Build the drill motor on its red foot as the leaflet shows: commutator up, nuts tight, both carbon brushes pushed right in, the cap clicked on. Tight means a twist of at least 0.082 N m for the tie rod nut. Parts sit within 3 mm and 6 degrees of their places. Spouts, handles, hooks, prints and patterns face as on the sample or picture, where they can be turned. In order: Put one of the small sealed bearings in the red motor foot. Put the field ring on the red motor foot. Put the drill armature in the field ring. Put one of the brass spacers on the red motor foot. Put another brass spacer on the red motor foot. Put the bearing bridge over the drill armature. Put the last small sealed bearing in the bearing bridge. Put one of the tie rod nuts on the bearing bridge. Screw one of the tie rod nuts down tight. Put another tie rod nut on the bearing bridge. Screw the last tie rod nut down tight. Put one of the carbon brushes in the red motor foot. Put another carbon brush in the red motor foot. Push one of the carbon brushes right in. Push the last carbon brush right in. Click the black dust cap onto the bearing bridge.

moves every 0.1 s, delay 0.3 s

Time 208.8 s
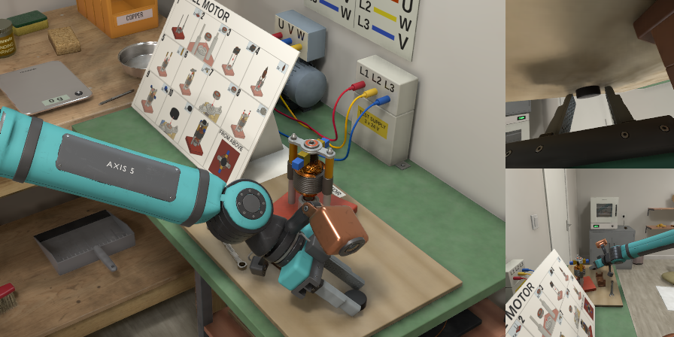C535 R541710461579558482521501598040

R499498500500500500491
hold
R499499500
hold
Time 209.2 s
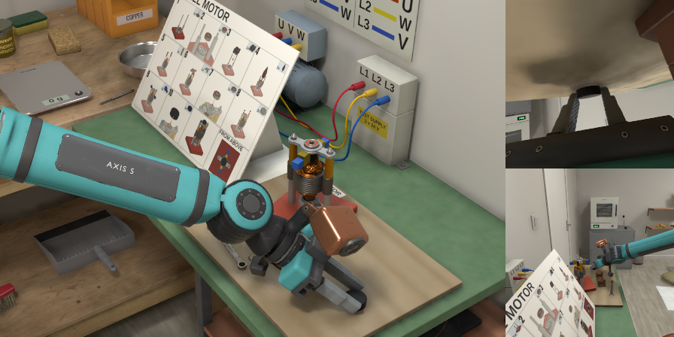C535 R541710461579558482522501598036

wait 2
R499490500
R499480502500498500500
R497465507500494500500
R495454514500490500500
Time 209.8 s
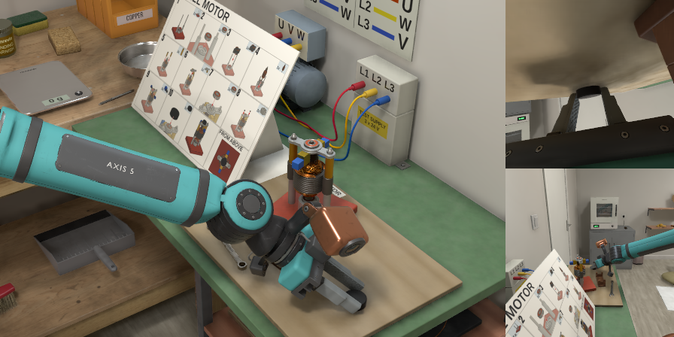C535 R541710461579558482522500598036

R492446526500487499500
R490444536500485499500
R488446546500483499500
R486449552500483500500
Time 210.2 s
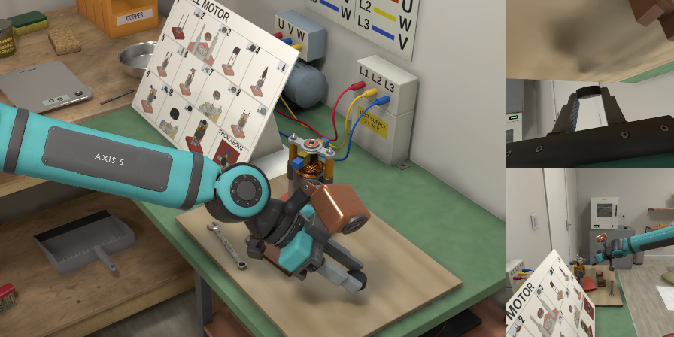C535 R540699464580559488515501599036

R485453556501482500500
R483456559501483500500
R482460561501482500500
R482463562500483500500
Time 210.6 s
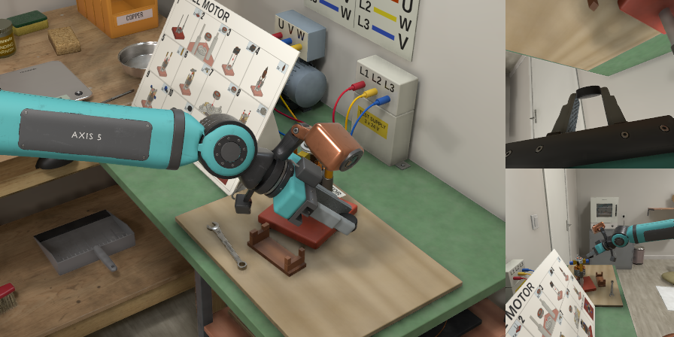C535 R536682479581558502496501600036

R483468559500484500500
R484476554501486500500
R486486545501488500500
R488497536501490500500
